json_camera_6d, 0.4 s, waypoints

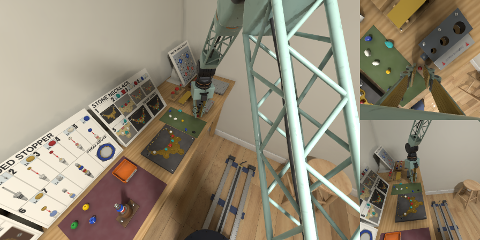R 126 -43 969, -1 65 76, 99 -11 11, 26. Camera 730, 0 -66 -75
{"arm": {"position": [0.126, -0.043, 0.969], "rotation": [-0.157, -0.751, 0.642, 0.987, -0.111, 0.113], "gripper": 0.026}}

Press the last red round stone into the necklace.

{"arm": {"position": [0.126, -0.042, 0.970], "rotation": [-0.157, -0.753, 0.639, 0.987, -0.111, 0.112], "gripper": 0.000}}
